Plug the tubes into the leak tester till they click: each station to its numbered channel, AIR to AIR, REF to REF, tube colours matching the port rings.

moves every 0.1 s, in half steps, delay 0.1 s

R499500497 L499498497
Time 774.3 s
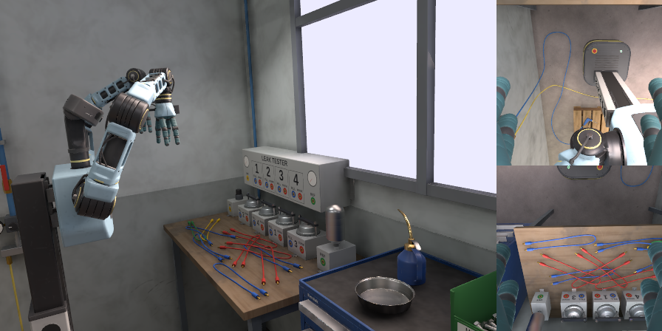C510 R424531593500600500457500590112t519434631i519566631m481566631r481434631e414503522 L385523658500600500543500410112t519566631i519434631m481434631r481566631e318506659

R497494496 L497494496
R497480496e499482502 L497480496e503482499
R497460496e499464502 L497462496e503464499
R497444496e501450503 L497444496e503448499
R497438496e501444503 L497438496e503442499
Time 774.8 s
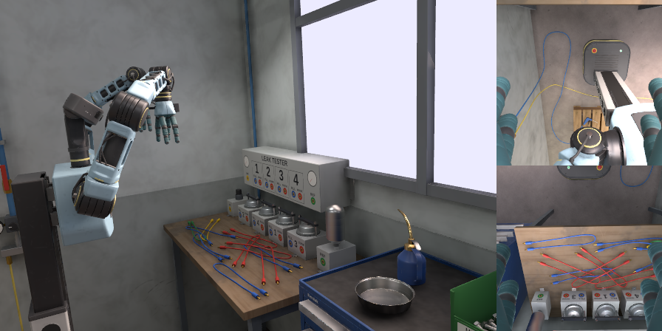C510 R424528593500600500457500590112t519434631i519566631m481566631r481434631e413501522 L385520658500600500543500410112t519566631i519434631m481434631r481566631e318504659

R499442497e502444501 L499442497e502442501
R499458497e503450499 L499456497e499450502
R499476497
hold
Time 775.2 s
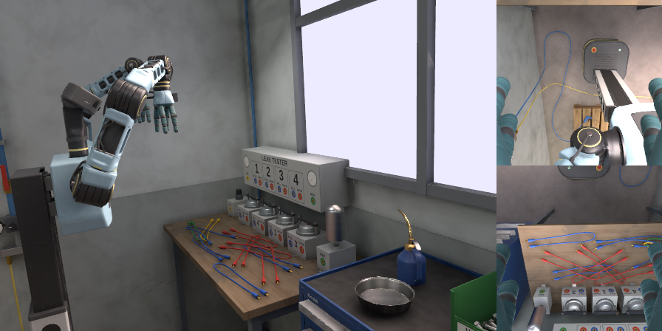C510 R424519593500600500457500590112t519434631i519566631m481566631r481434631e414492522 L385512658500600500543500410112t519566631i519434631m481434631r481566631e319495659

hold
hold
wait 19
L500500496499500497500
L506504492494504495500
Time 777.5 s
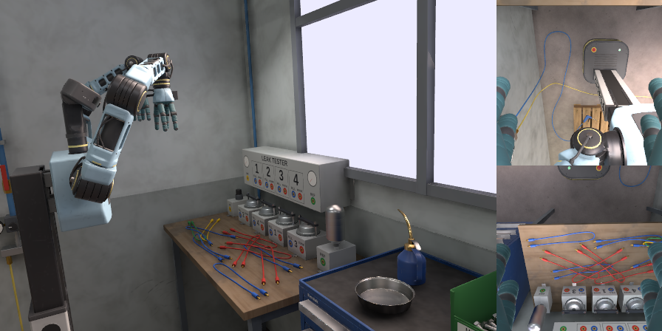C510 R424518593500600500457500590112t519434631i519566631m481566631r481434631e414490522 L385510658500600500543500410112t519566631i519434631m481434631r481566631e318493659

L516508486487508486500
L530512477478512477500e489512517
L542514468468516467500e483518520
L552512457457518457500e477524526
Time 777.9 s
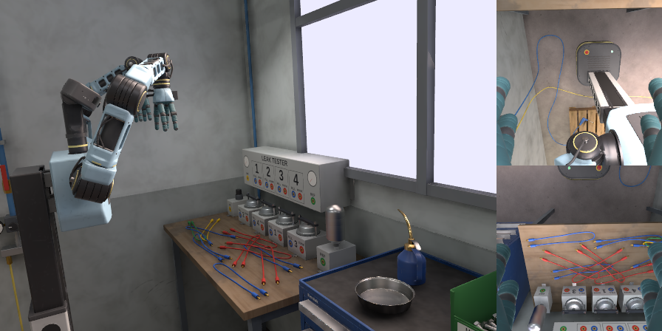C510 R424518592500600500457500590112t519434631i519566631m481566631r481434631e414490522 L387511656505600494540493408112t519566631i519434631m481434631r481566631e318494661

L562502447445520446500e473532533
L571488438435518434500e470542541
L575466433426514425500e467550546
L578442437416508420500e464560551
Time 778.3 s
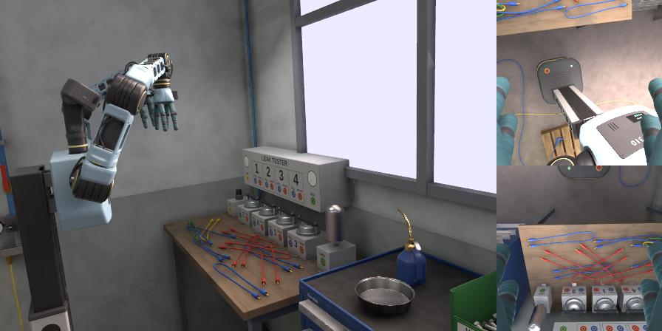C510 R424518593500600500457500590112t519434631i519566631m481566631r481434631e414490522 L397513649528590468524461411112t519566631i519434631m481434631r481566631e314498665

L574416449407498415500e465568554
L571394472398486415500e466578557
L567380506390472417500e468586558
L562380546382458427500e474594559
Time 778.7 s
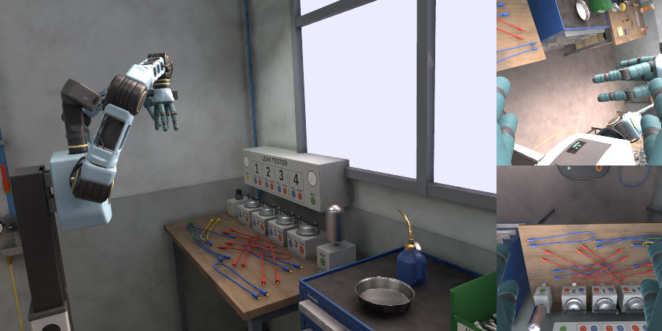C510 R424518593500600500457500590112t519434631i519566631m481566631r481434631e414490522 L410501639558548434496421439112t519566631i519434631m481434631r481566631e309508673

L557400589379444443500e479602557
L556442626376432465500e486608553
L556498647378426488500e494614551
L557566650383426516500e504614545
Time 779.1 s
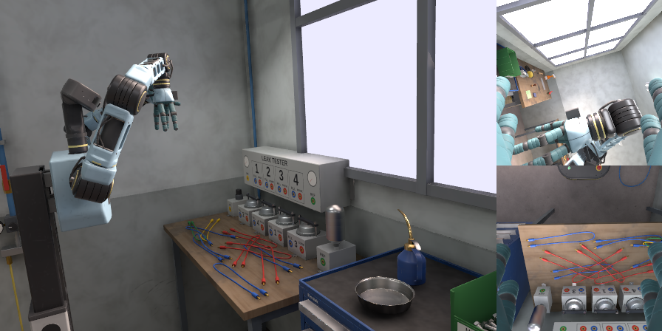C510 R424518593500600500457500590112t519434631i519566631m481566631r481434631e414490522 L420483650580482442473404493112t519566631i519434631m481434631r481566631e305522681

L558636627391432544500e514618541
L550702585402444571500e520616535
L534740543411456589500e526610527
L510746519410462595500e526592518
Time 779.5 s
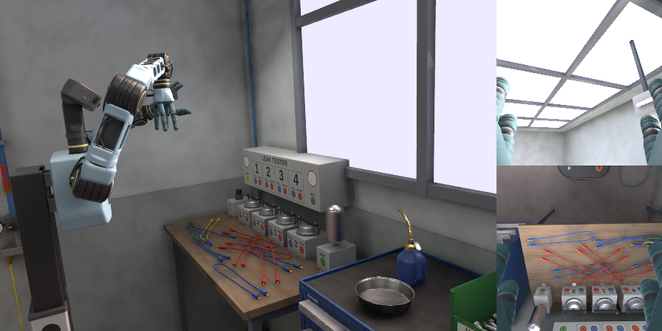C510 R424518593500600500457500590112t519434631i519566631m481566631r481434631e414490521 L429497673596474491480411541112t519566631i519434631m481434631r481566631e306539688

L485744512405462599500e529574513
L463760519393452604500e525558509
L440780516390442612500e521548507
L412784504395434614500e523544503
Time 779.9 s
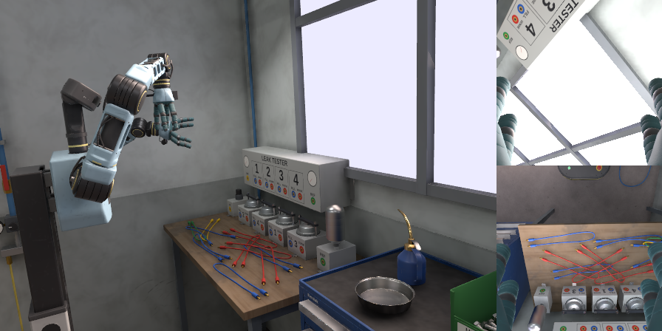C510 R424518593500600500457500590112t519434631i519566631m481566631r481434631e414490521 L430536678596525512506440580112t519566631i519434631m481434631r481566631e311554691

L389760487409432613500e526542502
L372722473427434609500e524546501
L367678464445440600500
L373640463459448591500
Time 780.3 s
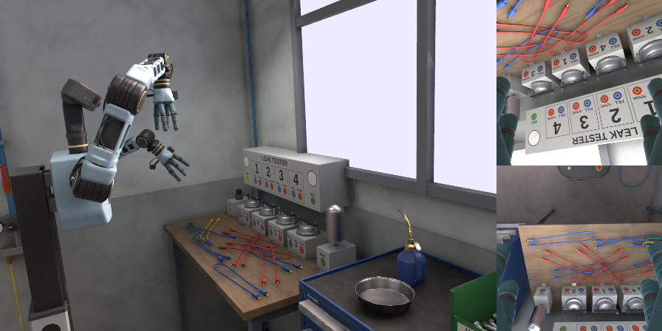C510 R424518593500600500457500590112t519434631i519566631m481566631r481434631e414490521 L416579677560579511494491599112t519566631i519434631m481434631r481566631e314560691

L385618469469452581500
L403600478477456569500
L423580487485462555500
L446554492491474538500
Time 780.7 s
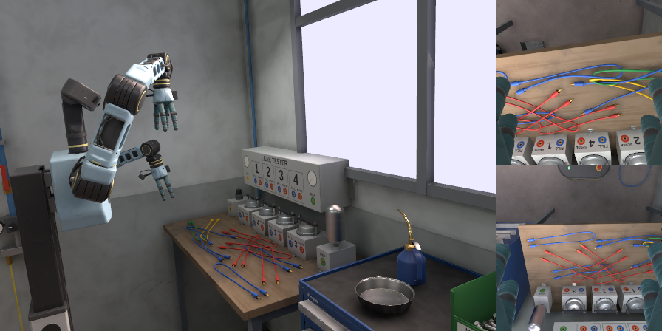C510 R424518593500600500457500590112t519434631i519566631m481566631r481434631e414490521 L397600673517598503469503595112t519566631i519434631m481434631r481566631e316565691

L467530494495484522500
hold
hold
hold
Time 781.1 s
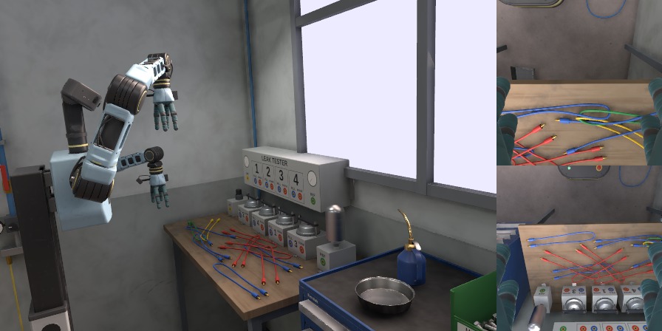C510 R424518593500600500457500590112t519434631i519566631m481566631r481434631e414490521 L390607672501600500457500590112t519566631i519434631m481434631r481566631e317567690

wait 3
L497498496
hold
hold
L497498496
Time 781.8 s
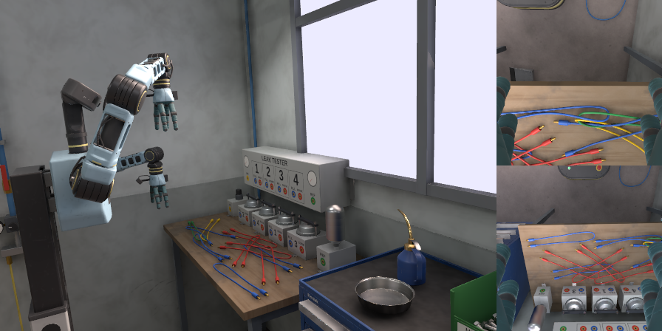C510 R424518593500600500457500590112t519434631i519566631m481566631r481434631e414490521 L390608672500600500457500590112t519566631i519434631m481434631r481566631e317567690

hold
hold
R508532480t500509500i500491500m500491500r500509500e530518477 Lt500490500i500510500m500510500r500490500
R518564462t500512500i500488500m500488500r500512500e558536454 Lt500488500i500512500m500512500r500488500
R527594444t500511500i500489500m500489500r500511500e570548431 Lt500489500i500511500m500511500r500489500
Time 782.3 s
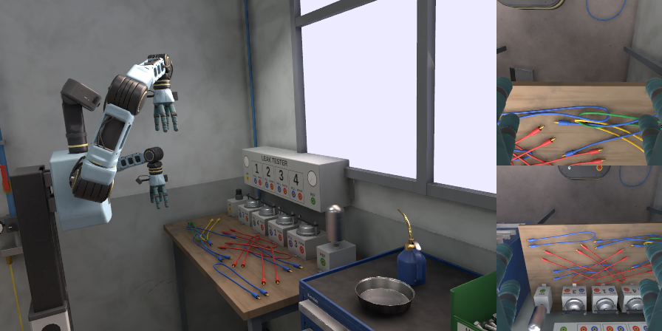C510 R424520592500600500457500590107t519439632i519562632m481562632r481438632e414490521 L390608672500600500457500590106t519561632i519438632m481438632r481562632e317567690

R533608436t500511499i500490499m500490499r500510499e560548423 Lt500489500i500511500m500511500r500489500
R533614432t500511499i500489499m500489499r500511499e548546421 Lt500489499i500511500m500511500r500489500
R531616433t500511494i500489496m500489496r500511496e538546423 Lt500489495i500511497m500511497r500489497
R530618434t500514486i500488489m500488489r500512489e532548426 L496498498t500488488i500511491m500511491r500489491
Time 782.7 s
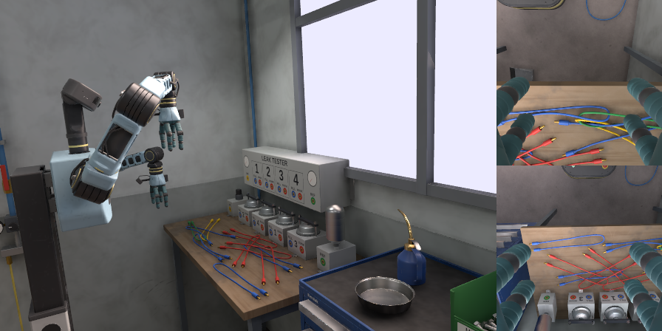C510 R430537583501600500457500590078t519454631i519548631m481548631r481452631e424498509 L390607671500600500457500590078t519546631i519452631m481452631r481548631e317567690

R530618434t500516483i500482483m500482483r500518483e528552429 Lt500484483i500514485m500514485r500486485e504498502
R532618435t500513486i500485484m500485484r500515484e526554433 Lt500487485i500515483m500515483r500485483
R533618434t500509491i500489488m500489488r500511488e524558433 Lt500490489i500512486m500512486r500488486
R533618434t500508495i500492492m500492492r500508492e520558436 Lt500492494i500509490m500509490r500491490
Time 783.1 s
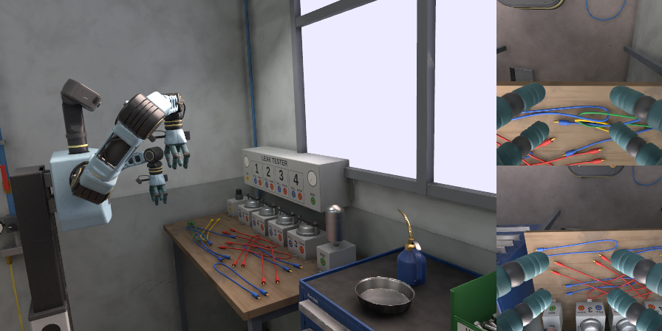C510 R435555573501600500457500590042t519472613i519530615m481530615r481470615e429506498 L390607671500600500457500590044t519529613i519469617m481469617r481531617e317567691

R531618433t500508497i500492495m500492495r500508495e516562439 Lt500492497i500508495m500508495r500492495
R530618434t500502498i500493497m500493497r500507497e513564441 Lt500497499i500508497m500508497r500492497
R530618434t500503499i500498499m500498499r500502499e509566444 Lt500497500i500503499m500503499r500497499
R532618435500500500500t500502499i500498499m500498499r500502499e509576444 Lt500499500i500501499m500501499r500499499
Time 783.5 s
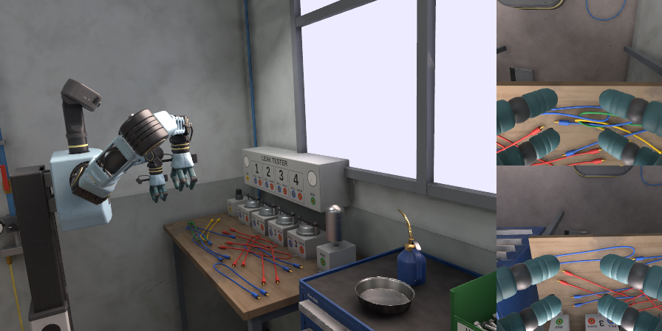C510 R440574563500600500457500590027t519478609i519521609m481522609r481479609e432515487 L390607671500600500457500590027t519522609i519478610m481478610r481522610e317566691

R532618435t500505498i500494497m500494497r500506497e509588444 Lt500496499i500504498m500504498r500496498
R530618434t500501499i500496498m500496498r500504498e505596444 Lt500499500i500501500m500501500r500499500
R530616434t500504498i500492496m500492496r500508496e498598447 Lt500497498i500505498m500505498r500495498
R528608438t500498502i500502502m500502502r500498502e492590455 Lt500501500i500500501m500500501r500500501
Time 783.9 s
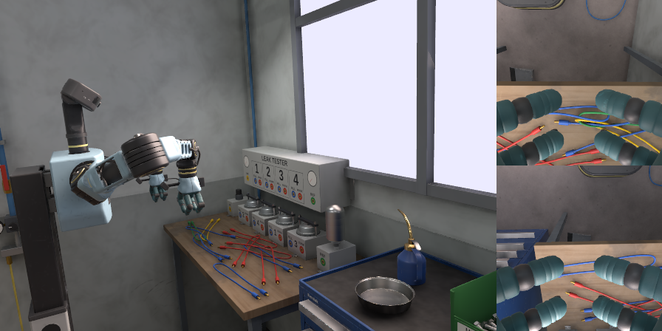C510 R446593553500600501457499590020t519482608i519518607m481518607r481482607e433528478 L390607671500600500457500590022t519519609i519480609m481480609r481520609e317566691

R524596445498500499500e486566461
R518566462e490542477 Li500499501m500499501r500501501
R509536478
hold
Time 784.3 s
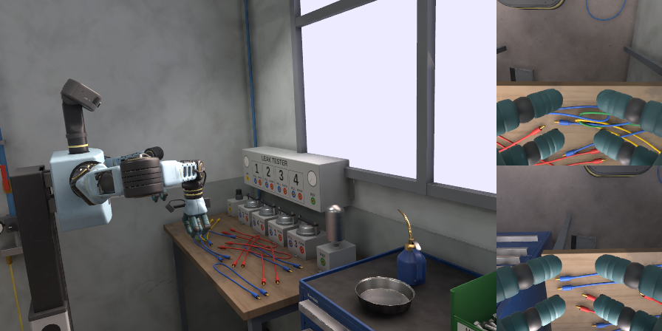C510 R450607545499600501457499590023t519480609i519519609m481519609r481481609e431540472 L390607671500600500457500590022t519520609i519481609m481481609r481519609e317566691

hold
R498500499
hold
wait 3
R496498498
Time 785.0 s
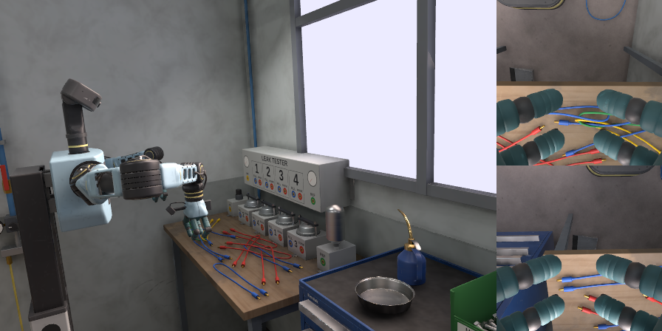C510 R450608545500600500457500590023t519480609i519520609m481520609r481480609e431541471 L390607671500600500457500590023t519520609i519481609m481481609r481519609e317566691

hold
hold
R498498499
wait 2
B502501500
B508502500
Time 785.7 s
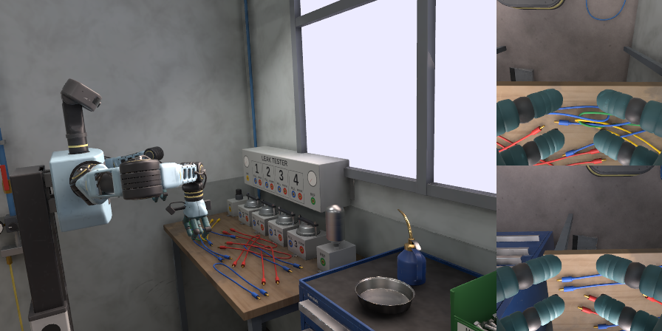C510 R450607545500600500457500590023t519480609i519520609m481520609r481480609e431541471 L390607671500600500457500590023t519520609i519481609m481481609r481519609e317566691

L497500501 B517504500
B527506500
B536509500
B543510500
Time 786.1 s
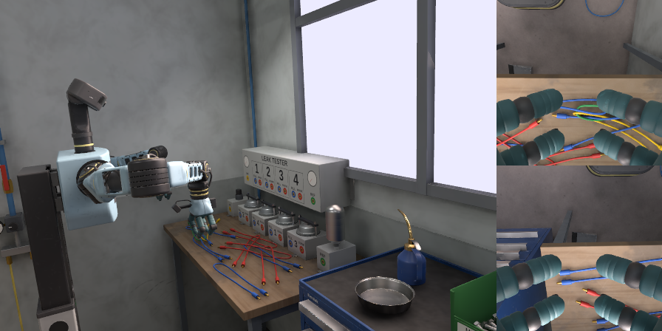C510 R456607549500600500457500590023t519480609i519520609m481520609r481480609e436541475 L396607676500600500457500590023t519520609i519481609m481481609r481519609e322566695

B549512500
B553513500
B556514500
B558514500
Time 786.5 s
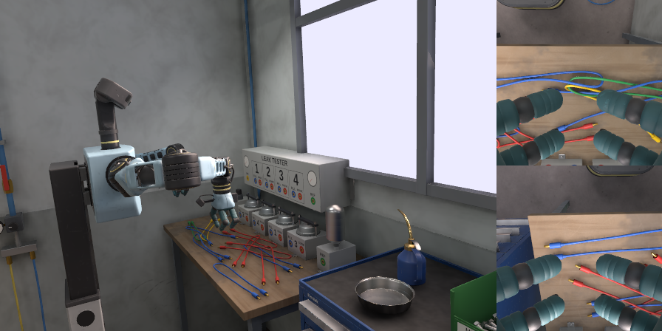C510 R473607564500600500457500590023t519480609i519520609m481520609r481480609e452541488 L413607690500600500457500590023t519520609i519481609m481481609r481519609e338566708

B558514501
B556513501
B552512500
B548511500
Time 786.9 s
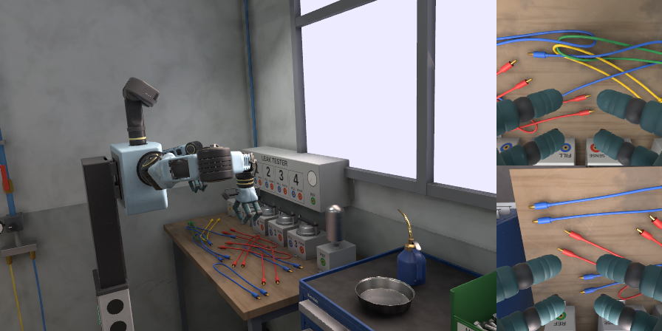C510 R493608580500600500457500590023t519480609i519520609m481520609r481480609e472541504 L433608706500600500457500590023t519520609i519481609m481481609r481519609e357566723

B542510500
B534509500
B525507500
B516504500
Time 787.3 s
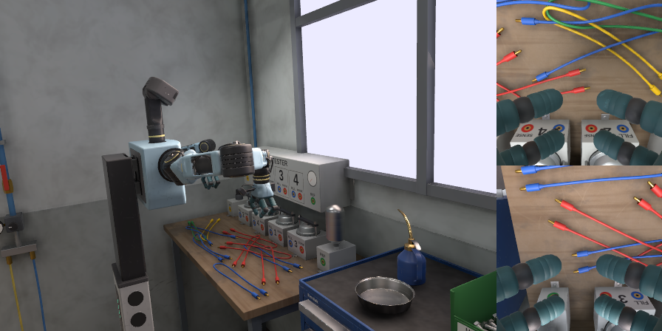C510 R506608590500600500457500590023t519480609i519520609m481520609r481480609e486541515 L446608717500600500457500590023t519520609i519481609m481481609r481519609e371566735

B508501500
hold
hold
hold
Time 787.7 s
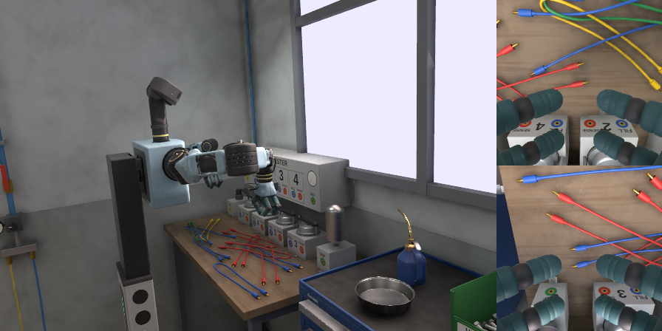C510 R508607592500600500457500590023t519480609i519520609m481520609r481480609e490541518 L448607718500600500457500590023t519520609i519481609m481481609r481519609e375565738

hold
hold
E499507
E497529
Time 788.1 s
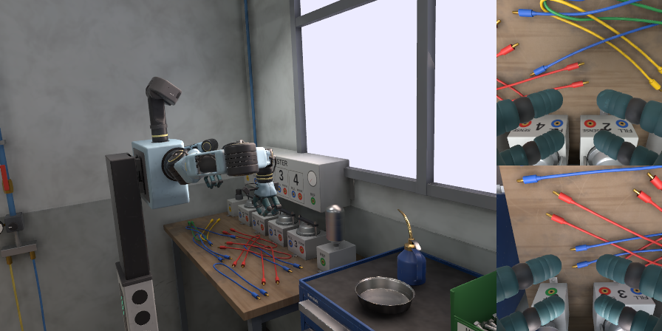C510 R508608592500600500457500590023t519480609i519520609m481520609r481480609e490541518 L448608719500600500457500590023t519520609i519481609m481481609r481519609e375566737

E494557
E491578
E491578
E494556
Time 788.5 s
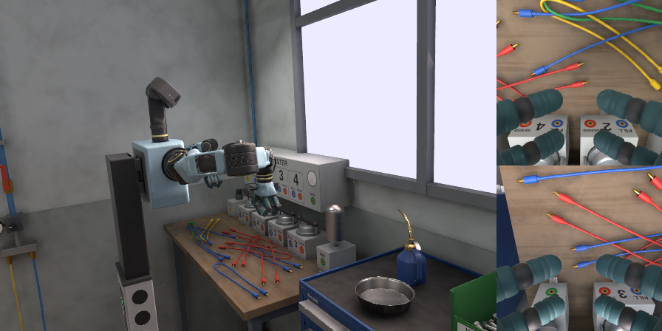C510 R508607592500600500457500590023t519480609i519520609m481520609r481480609e490541518 L448607718500600500457500590023t519520609i519481609m481481609r481519609e375566738

hold
hold
hold
hold
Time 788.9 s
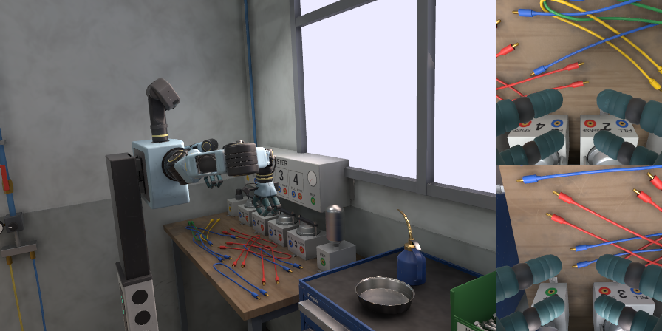C510 R508607592500600500457500590023t519480609i519520609m481520609r481480609e490541518 L448607718500600500457500590023t519520609i519481609m481481609r481519609e375566738

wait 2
L512530503500488500500
L525560508500474500500
L533580509500450500500
L535582510500430500500
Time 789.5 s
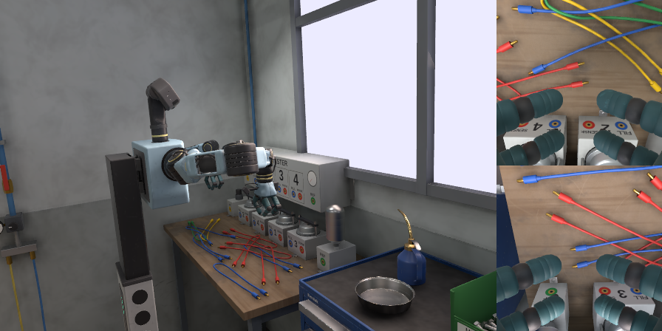C510 R508607592500600500457500590023t519480609i519520609m481520609r481480609e490541518 L450611719500600500453500588023t519520609i519481609m481481609r481519609e376569737

L531576508501414498500
L530570507503406499500
L528564507503402499500
L526560506503400499500
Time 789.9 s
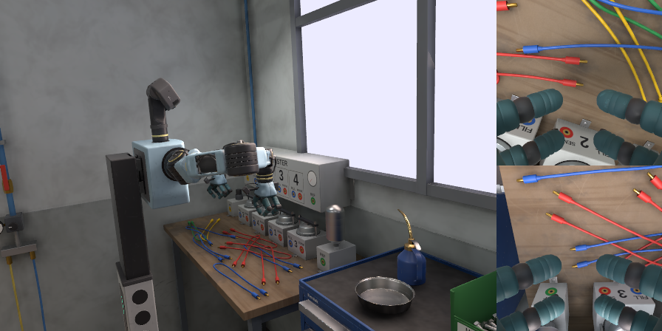C510 R508607592500600500457500590023t519480609i519520609m481520609r481480609e490541518 L455623721500600500422500562023t519520609i519481609m481481609r481519609e380577735

L525558508501400498500
L523558507501402498500
L523560507500402500500
L525562508500402500500
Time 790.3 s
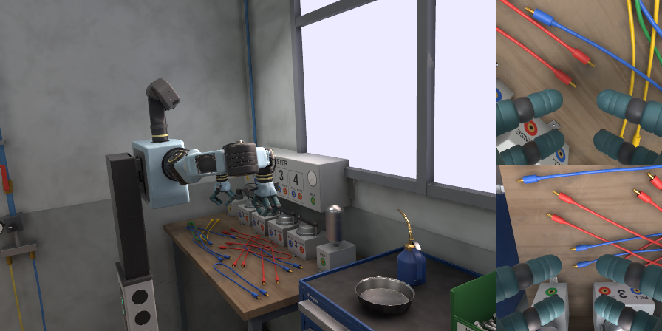C510 R508607592500600500457500590023t519480609i519520609m481520609r481480609e490541518 L459633722500600500401500513023t519520609i519481609m481481609r481519609e384584732

L530568507501402498500
L531574508503406499500
L534580507503424499500
L533580509503446499500
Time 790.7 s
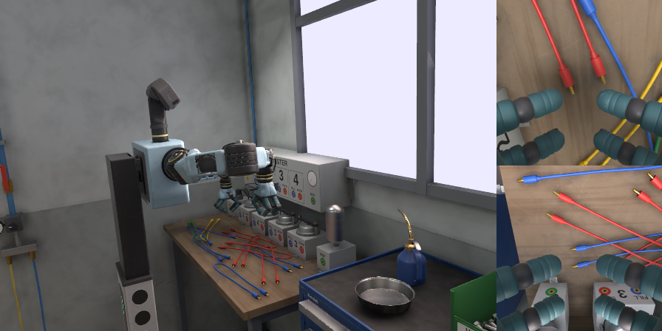C510 R508607592500600500457500590023t519480609i519520609m481520609r481480609e490541518 L464643723500600500408500462023t519520609i519481609m481481609r481519609e388592728

L525560508501470498500
L514534504
hold
hold
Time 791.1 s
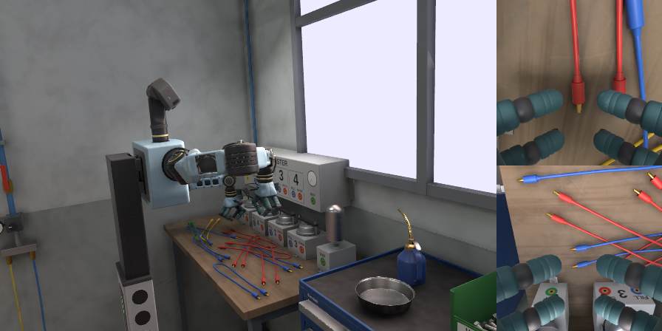C510 R508607592500600500457500590023t519480609i519520609m481520609r481480609e490541518 L469654725500600500419500441023t519520609i519481609m481481609r481519609e392597724

hold
hold
L503520495500498500500
L507542490498496499500
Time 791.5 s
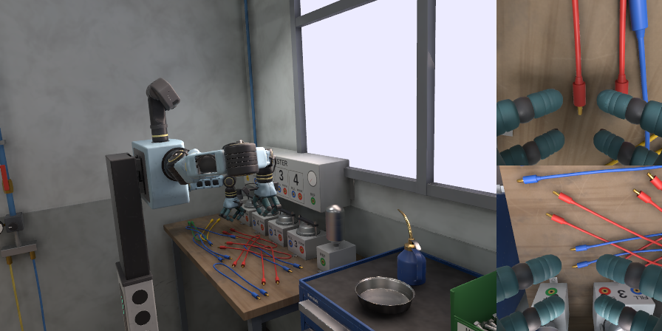C510 R508607592500600500457500590023t519480609i519520609m481520609r481480609e490541518 L469654725500600500420500441023t519520609i519481609m481481609r481519609e392597724

L510560485498494499500
L510564485499494497500
L506562487499496497500
L502556492
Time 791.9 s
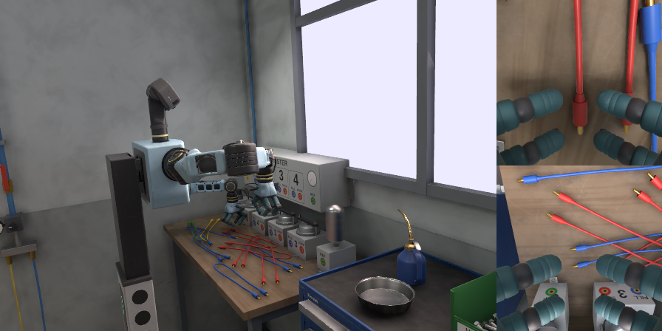C510 R508607592500600500457500590023t519480609i519520609m481520609r481480609e490541518 L470662723500600499421500438023t519520609i519481609m481481609r481519609e394600721

L500546496
L498534499
L498520499
L498510499
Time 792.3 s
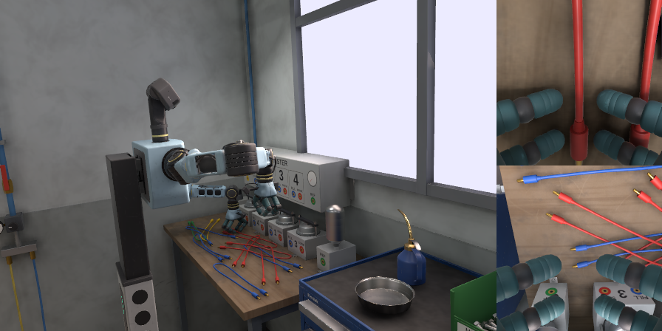C510 R508607592500600500457500590023t519480609i519520609m481520609r481480609e490541518 L471670722501600499422500438023t519520609i519481609m481481609r481519609e395602719

Lt500495500i500505500m500504500r500496500
Lm500504501r500496501
Lm500504501r500496501
Lt500496501i500504501m500504501r500496501
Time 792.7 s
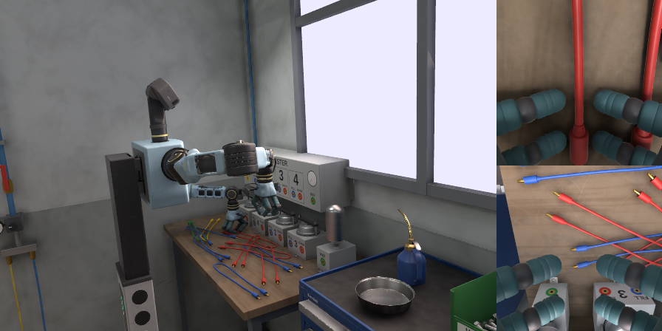C510 R508607592500600500457500590023t519480609i519520609m481520609r481480609e490541518 L471670722501600499422500438016t519516608i519484608m481483608r481517608e395602718

Lt500496501i500504501m500504501r500496501
Lt500496501i500504501m500499501r500501501
Lt500496501i500504501
Lt500495501i500505501
